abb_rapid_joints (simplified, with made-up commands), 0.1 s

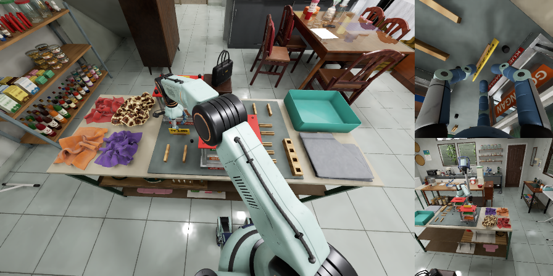R joints -37 55 51 -5 67 38, 523 401 904, 0 0 -100, 100 0 0, 32, tips 0 -24 146, 21 12 147, -21 12 147. Torso joints 270. Base. Camera 43 213 1507, 55 3 -84, 5 -100 0
MoveAbsJ [-36.6,55.4,51.3,-5.0,67.0,38.1], v10, fine, tool0;
g_MoveTo 31.7;
Set_thumb [0.0,-23.9,146.3];
Set_index [20.5,12.0,146.7];
Set_middle [-20.8,11.7,146.8];
Set_torso [270.3];
Set_base [0.0,0.0,0.0];

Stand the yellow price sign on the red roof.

MoveAbsJ [-36.6,55.8,51.0,-5.0,66.8,38.1], v20, fine, tool0;
g_MoveTo 32.1;
Set_thumb [0.0,-24.3,146.1];
Set_index [20.4,12.2,146.8];
Set_middle [-21.2,11.8,146.9];
Set_base [-0.1,0.1,0.0];
